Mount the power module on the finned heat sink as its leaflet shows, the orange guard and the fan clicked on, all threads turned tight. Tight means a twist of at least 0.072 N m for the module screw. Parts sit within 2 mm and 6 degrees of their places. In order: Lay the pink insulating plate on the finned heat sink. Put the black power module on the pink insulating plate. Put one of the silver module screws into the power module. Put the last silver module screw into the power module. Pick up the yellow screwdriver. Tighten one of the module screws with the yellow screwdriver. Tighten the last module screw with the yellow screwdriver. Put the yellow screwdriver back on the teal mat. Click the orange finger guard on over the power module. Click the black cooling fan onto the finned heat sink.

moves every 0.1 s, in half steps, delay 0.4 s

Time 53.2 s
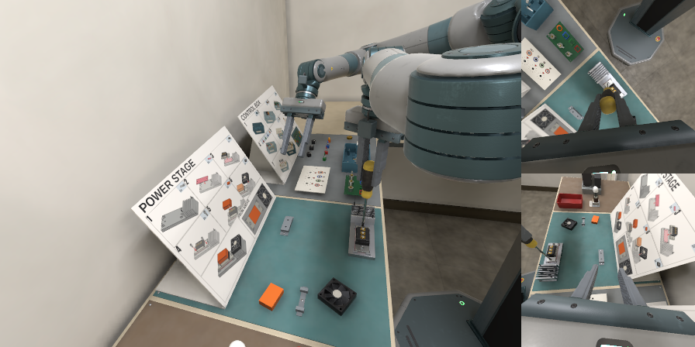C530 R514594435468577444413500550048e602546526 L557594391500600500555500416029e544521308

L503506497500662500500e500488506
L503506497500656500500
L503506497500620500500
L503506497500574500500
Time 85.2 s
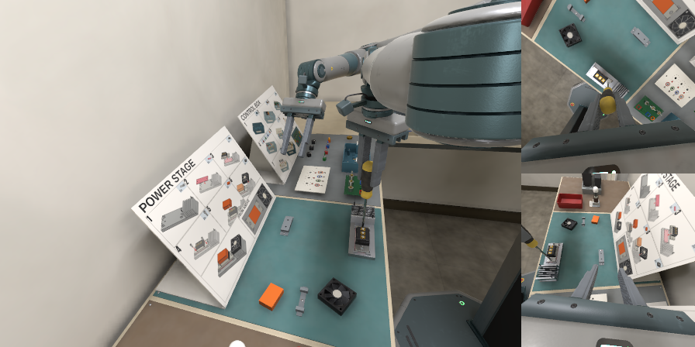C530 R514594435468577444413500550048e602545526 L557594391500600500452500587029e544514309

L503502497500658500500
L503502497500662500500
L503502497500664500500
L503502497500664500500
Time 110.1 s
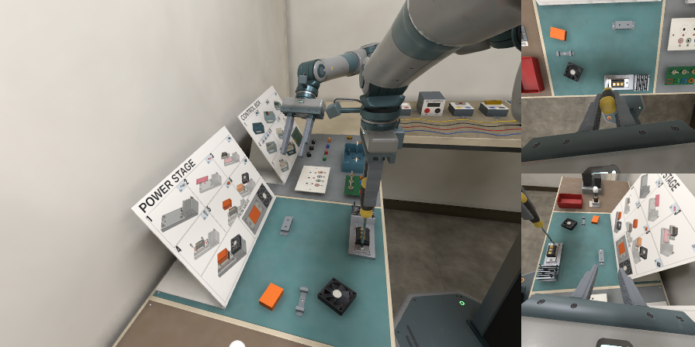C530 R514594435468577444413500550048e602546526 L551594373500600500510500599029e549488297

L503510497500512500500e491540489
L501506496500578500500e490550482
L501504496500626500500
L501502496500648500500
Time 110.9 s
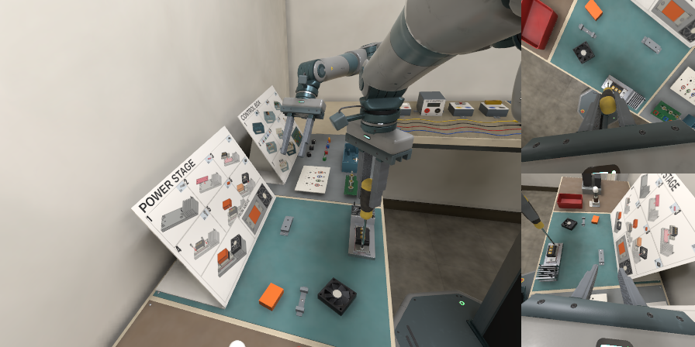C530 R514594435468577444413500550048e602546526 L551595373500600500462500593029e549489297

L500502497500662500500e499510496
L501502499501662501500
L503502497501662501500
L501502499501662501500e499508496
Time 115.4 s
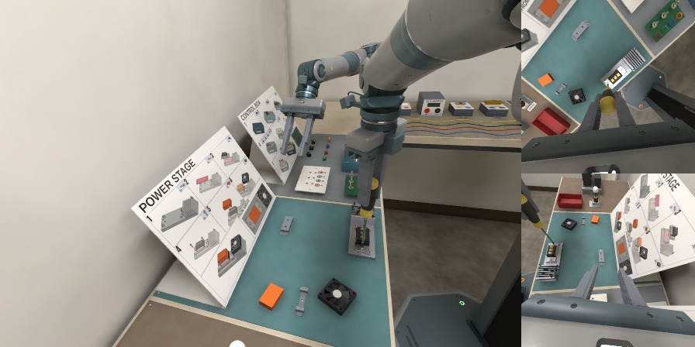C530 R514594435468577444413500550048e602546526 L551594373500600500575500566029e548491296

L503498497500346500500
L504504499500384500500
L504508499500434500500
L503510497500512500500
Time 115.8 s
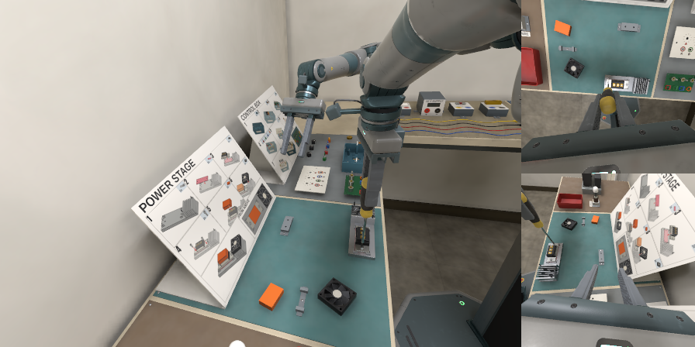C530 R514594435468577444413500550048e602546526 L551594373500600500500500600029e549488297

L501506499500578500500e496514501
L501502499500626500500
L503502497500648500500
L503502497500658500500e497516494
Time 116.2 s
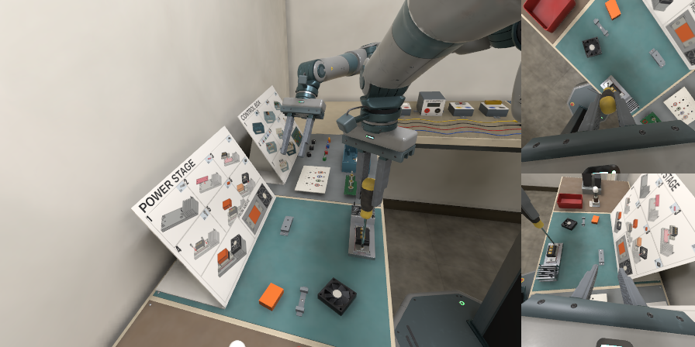C530 R514594435468577444413500550048e602546526 L551595373500600500438500578029e549487298

L503502497500662500500
L501502496500662500500
L501502496500662500500e497518494
L500502497500662500500
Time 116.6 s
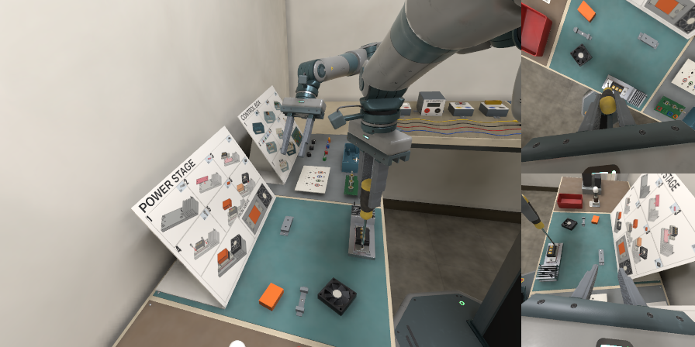C530 R514594435468577444413500550048e602545526 L551595373500600500481500598029e549488298

L501502499500662500500e497514497
L501502499500664500500
L501502499500664500500e497512497
L503502497500664500500
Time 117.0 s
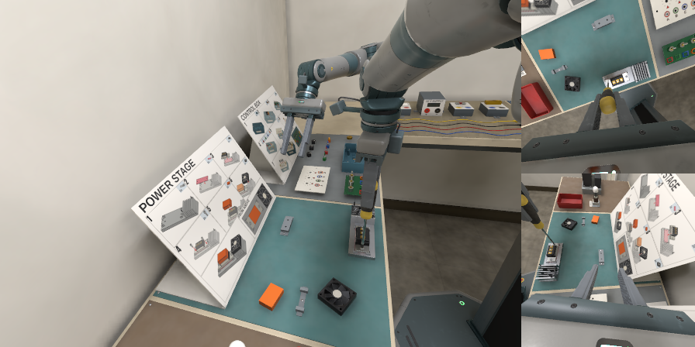C530 R514594435468577444413500550048e602546526 L551595373500600500561500580029e548490297

L501502496501662499500
L501502496501662499500e499514493
L500502497500662500500
L501502499500662500500
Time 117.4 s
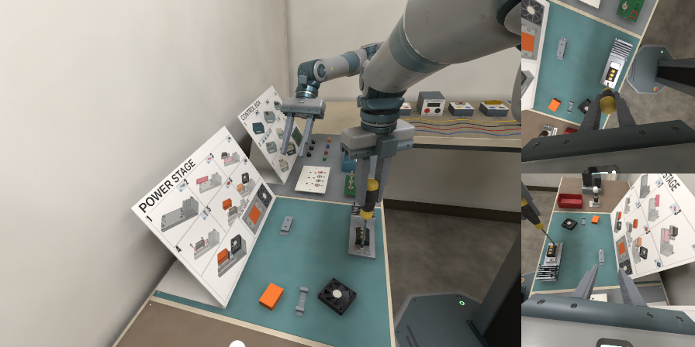C530 R514594435468577444413500550048e602546526 L551595373500600499600500507029e548492297

L501502499500662500500e497512500
L501502499500664500500
L503502497500664500500
L503502497500664500500e499512499
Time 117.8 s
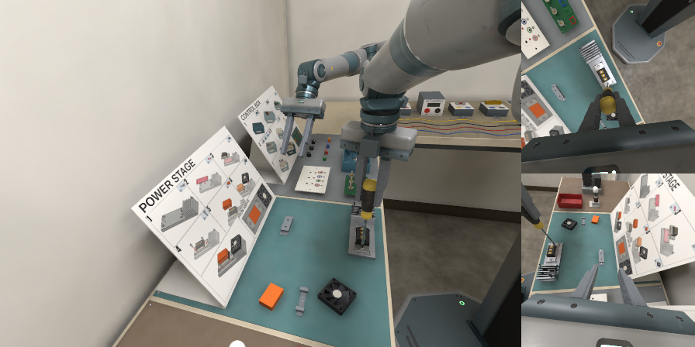C530 R514594435468577444413500550048e602546526 L551595373500600500571500430029e548493295

L503502497500662500500
L503502497500660500500e499510501
L503502497500624500500
L503502497500578500500
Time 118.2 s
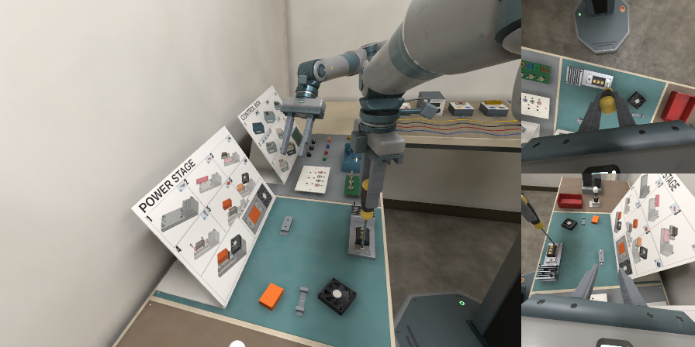C530 R514594435468577444413500550048e602545526 L551595373500600500494500400029e548495295

hold
hold
hold
hold
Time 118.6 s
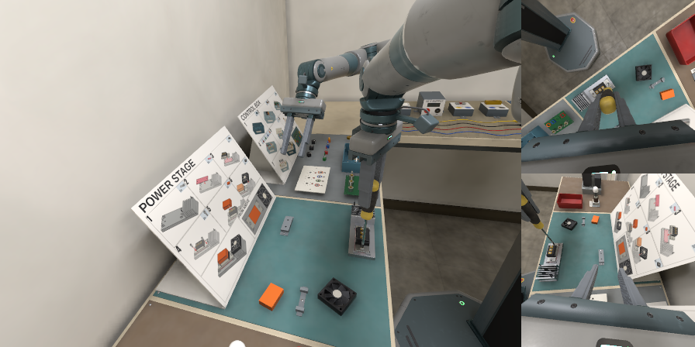C530 R514594435468577444413500550048e602546526 L551595373500600500429500430029e548496294

L503496497500496500500
L503490497500484500500
L503490497500444500500
L503490497500400500500e501490504
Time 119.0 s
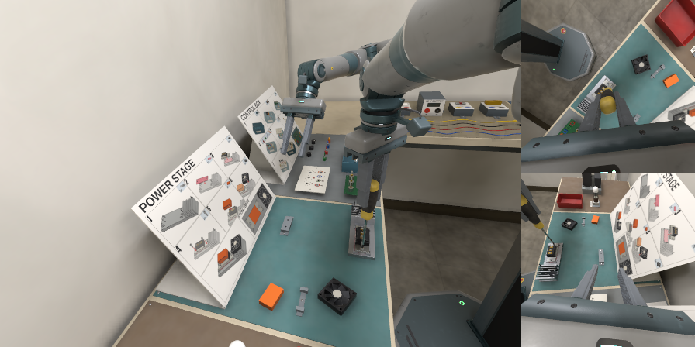C530 R514594435468577444413500550048e602545526 L551595373500600500414500448029e548496294

L503494497500366500500e501490504
L501496499500350500500
L501498499501344501500
L501498499501342501500e501490507
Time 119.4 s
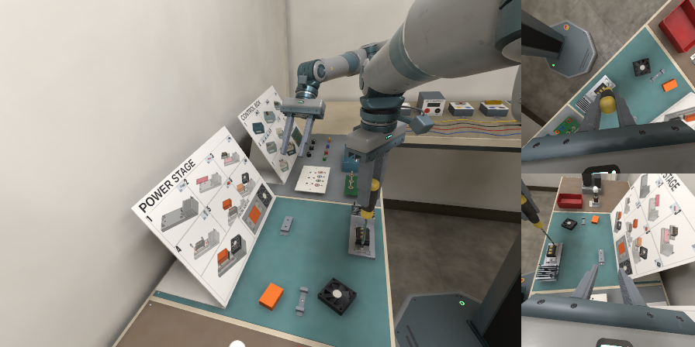C530 R514594435468577444413500550048e602546526 L551595373500600500422500437029e548496294

L501498499501342501500
L503498497500342500500
L503498497500342500500e500492506
L503498497500342500500
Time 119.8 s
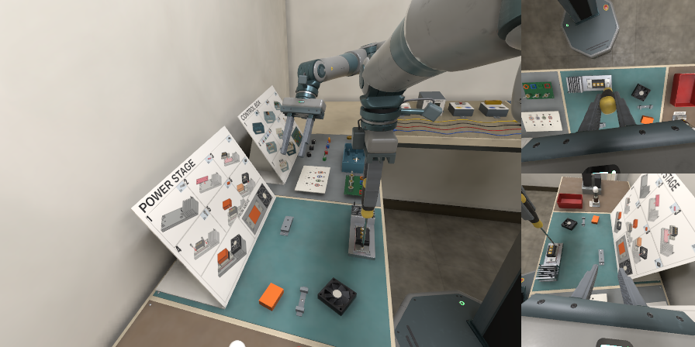C530 R514594435468577444413500550048e602546526 L551594373500600500489500401029e548494295

L503498497500342500500
L503498497501342501500e501490504
L503498497501340501500
L501498499501340501500e503484508
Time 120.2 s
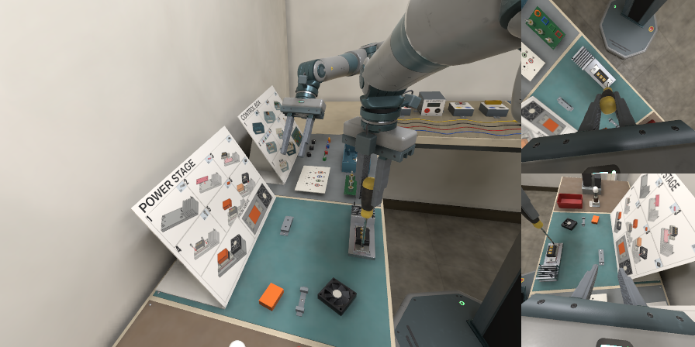C530 R514594435468577444413500550048e602546526 L551594373500600500566500425029e548492295

L503498497500340500500
L501498499500342500500
L503498500500342500500e501488507
L501498499501342501500
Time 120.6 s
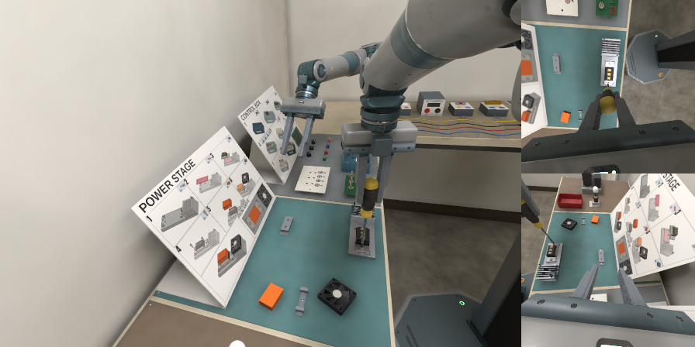C530 R514594435468577444413500550048e602545526 L551594373500600500599500488029e548491296

L503498497501342501500
L503498497500340500500e503482511
L504498499500340500500
L501498499500340500500
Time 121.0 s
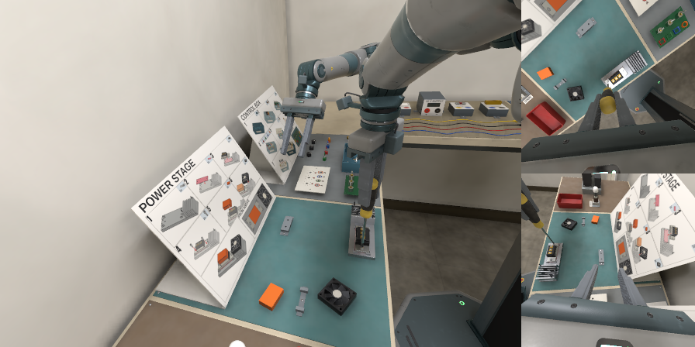C530 R514594435468577444413500550048e602546526 L551594373500600500567500574029e549489297

L504498499500346500500
L503504497500384500500
L503508497500434500500
L503508497500512500500e491536489
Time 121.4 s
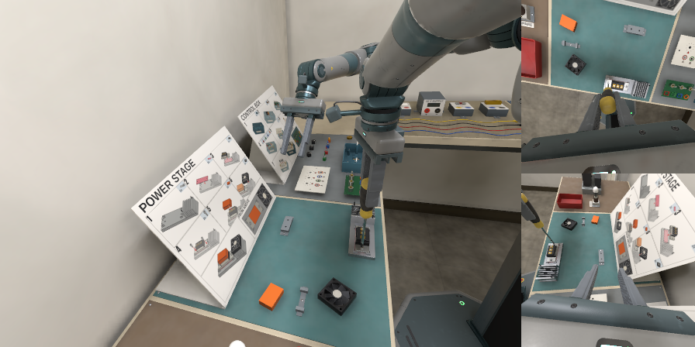C530 R514594435468577444413500550048e602546526 L551594373500600500490500599029e549486298

L501506499500578500500e490544485
L501502499500626500500
L500502497500648500500
L501502496500658500500e496524490
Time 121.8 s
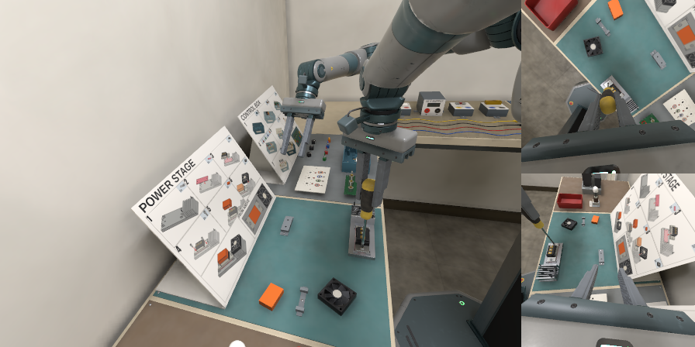C530 R514594435468577444413500550048e602546526 L551595373500600500437500577029e550484300

L503502497501660501500
L503502497501662501500e499514496
L501502499500662500500
L500502497500662500500
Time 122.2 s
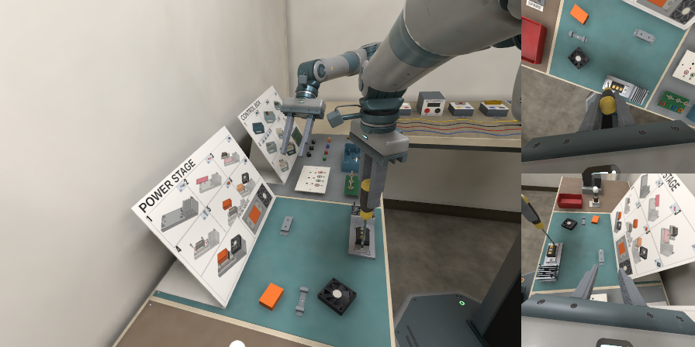C530 R514594435468577444413500550048e602545526 L551595373500600500492500600029e548490297

L500502497500662500500e497516497
L501502496500662500500
L503502497501664501500e499510499
L501502499500664500500
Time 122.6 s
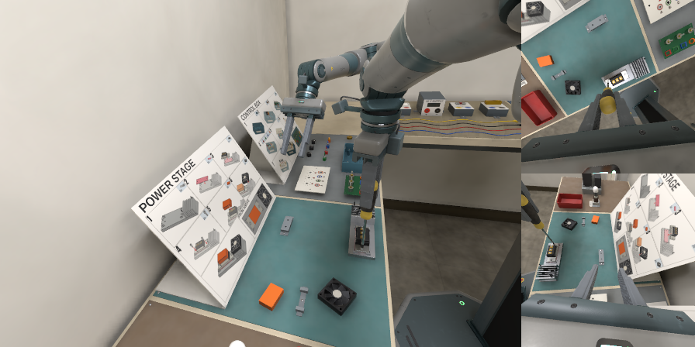C530 R514594435468577444413500550048e602546526 L551595373500600500569500572029e548492296

L501502499500664500500
L501502499500662500500e499510499
L501502499500662500500
L503502497500662500500
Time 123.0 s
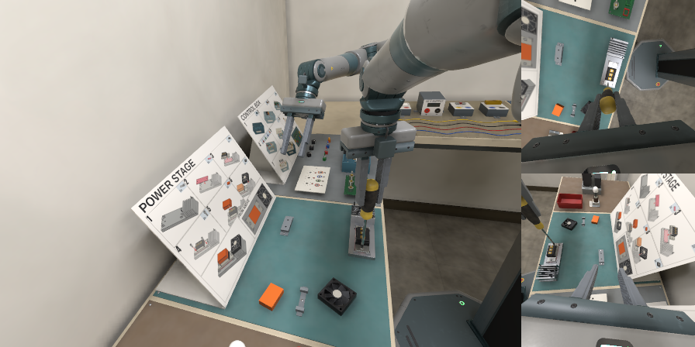C530 R514594435468577444413500550048e602545526 L551595373500600500600500496029e548493295

L503502497500662500500e497514497
L503502497500662500500
L501502499500662500500e499506499
L501502499500662500500
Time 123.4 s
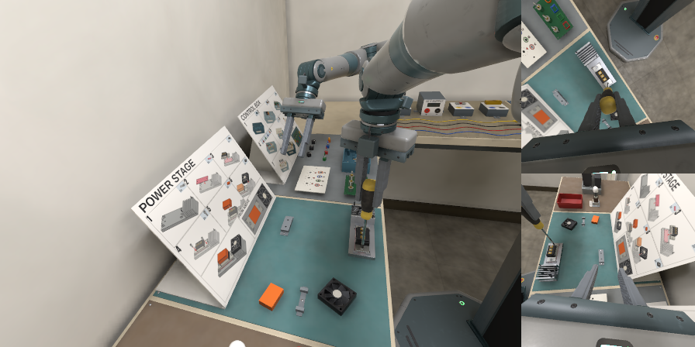C530 R514594435468577444413500550048e602546526 L551595373500600500563500422029e548494295

L501502499500662500500
L503502497500660500500e499510499
L503502497500626500500
hold
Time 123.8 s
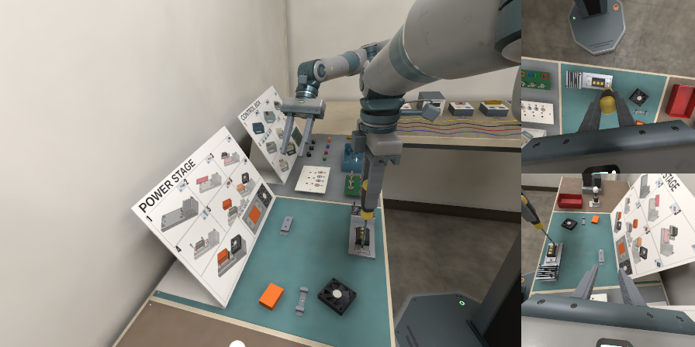C530 R514594435468577444413500550048e602545526 L551595373500600500494500400029e548496295

hold
L503502497500514500500
hold
hold
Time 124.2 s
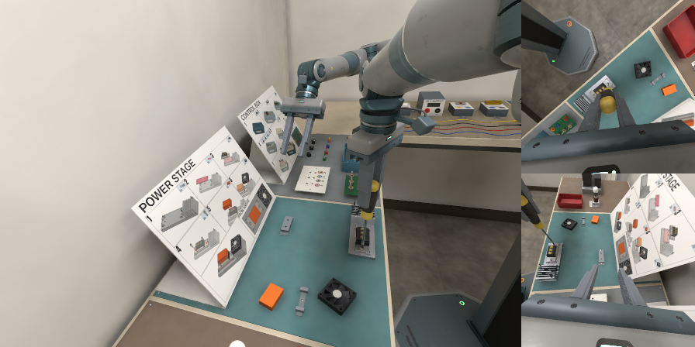C530 R514594435468577444413500550048e602546526 L551595373500600500419500441029e548496294

hold
L503496497500494500500
L503490497500482500500
L503490497500444500500
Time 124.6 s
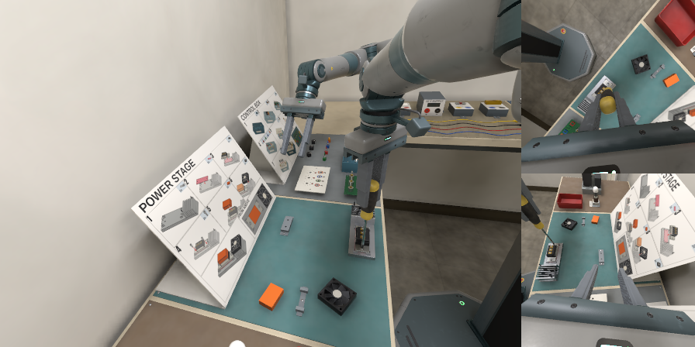C530 R514594435468577444413500550048e602546526 L551595373500600500414500449029e548497294

L503490497500402500500e501490501
L503494497500368500500e501490504
L501496499500350500500
L501498499500344500500
L501498499501342501500e500496506
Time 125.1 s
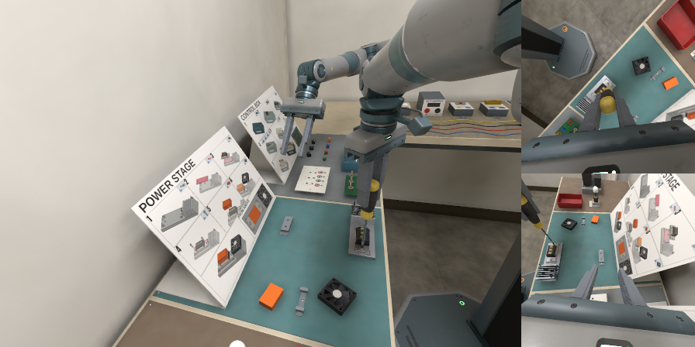C530 R514594435468577444413500550048e602546526 L551595373500600500419500442029e548496294

L503498497501342501500
L503498497501342501500e501488507
L504498499500342500500
L503498497500340500500
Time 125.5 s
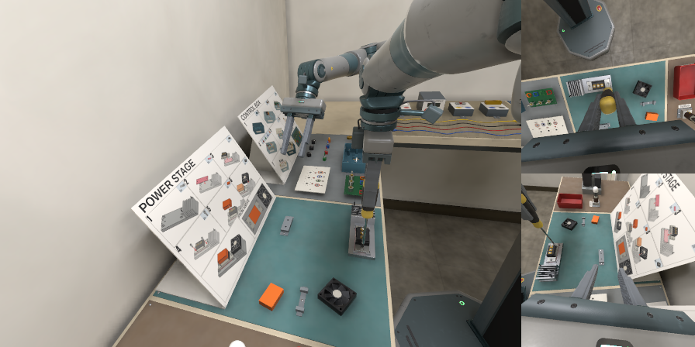C530 R514594435468577444413500550048e602546526 L551594373500600500478500402029e548495295

L501498499500340500500
L501498499500340500500e500494506
L503498497500342500500
L503498497501342501500e501488507
